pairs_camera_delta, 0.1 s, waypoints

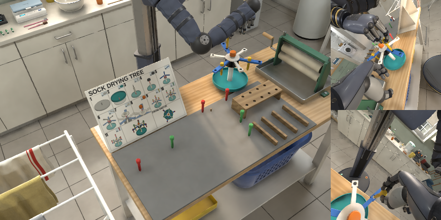R 321 -383 1598, 3 70 71, -60 -56 57, 11, tips 14 32 124, 24 58 125, 6 58 126, -10 43 56, -22 41 51. L 423 -442 1715, 5 71 71, 22 -70 68, 35, tips 15 -22 124, 23 -72 125, 6 -72 125, -10 -40 66, -21 -39 60. Base. Camera 1984, -5 -71 -71

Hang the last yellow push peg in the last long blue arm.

R: position x=+0 y=+7 z=+8 rotation rx=+0.2 ry=-0.1 rz=+0.1 grip=-11 thumb thumb_x=+1 thumb_y=+11 thumb_z=-3 index index_x=-1 index_y=-5 index_z=-2 middle middle_x=+0 middle_y=-5 middle_z=-2 ring ring_x=+0 ring_y=+0 ring_z=+0 little little_x=+1 little_y=+0 little_z=+0 | L: position x=+0 y=+0 z=+0 rotation rx=-0.1 ry=-0.4 rz=+0.4 thumb thumb_x=-1 thumb_y=-1 thumb_z=+0 index index_x=+0 index_y=+0 index_z=+0 middle middle_x=+0 middle_y=+0 middle_z=+0 ring ring_x=+0 ring_y=+0 ring_z=+0 little little_x=+0 little_y=+0 little_z=+0 | base forward=+0 left=+0 turn_left=+0.0
